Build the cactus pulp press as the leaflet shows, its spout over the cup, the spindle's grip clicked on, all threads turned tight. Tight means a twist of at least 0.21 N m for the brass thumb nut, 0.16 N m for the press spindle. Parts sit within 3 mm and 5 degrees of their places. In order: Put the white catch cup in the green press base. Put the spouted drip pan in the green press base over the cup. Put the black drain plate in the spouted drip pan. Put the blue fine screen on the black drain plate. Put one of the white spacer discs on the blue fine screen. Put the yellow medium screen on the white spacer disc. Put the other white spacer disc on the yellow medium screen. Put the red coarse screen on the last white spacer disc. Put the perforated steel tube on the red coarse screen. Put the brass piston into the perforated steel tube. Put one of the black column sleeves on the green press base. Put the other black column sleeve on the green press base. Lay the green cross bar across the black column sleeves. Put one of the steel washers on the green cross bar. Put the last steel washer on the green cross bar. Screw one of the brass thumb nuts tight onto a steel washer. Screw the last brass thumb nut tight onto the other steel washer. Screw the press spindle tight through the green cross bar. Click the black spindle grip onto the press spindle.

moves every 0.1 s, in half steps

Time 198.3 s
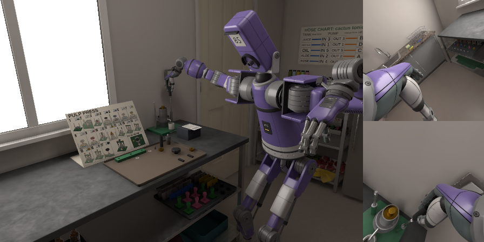C517 R475581716500600500426500568011t515532624i524560625m506557625r490543556e558558670 L591570420500600500584500555096t515512623i521394624m504394625r487393622e676553455

hold
R500504500
hold
hold
hold
R502508500i499493498m500497499
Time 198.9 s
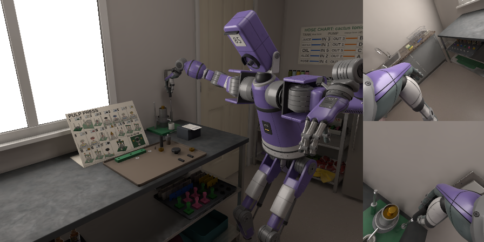C517 R475582716500600500426500568011t515532624i524560625m506557625r490543556e558558671 L591571420500600500584500555096t515512623i521394624m504394625r487393622e676553455

R502514500
R502516500
R500514500
R500512500
R500510500
